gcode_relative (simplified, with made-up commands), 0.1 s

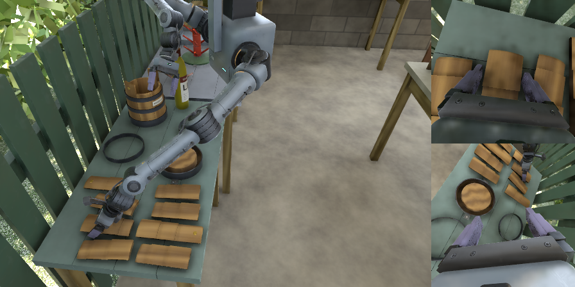R 375 65 320, 41 48 -78, 86 8 51, 94. L 749 382 20, 54 -31 -79, -50 -87 0, 86. Base. Camera 596 1142 970, -30 -69 -66, -92 40 -1

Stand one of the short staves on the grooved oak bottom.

T1 G91 G1 X0.0 Y0.0 Z0.0 A0.0 B0.0 C0.0 S54.0
T2 G91 G1 X0.0 Y0.4 Z0.0 A0.0 B0.0 C0.0 S65.0
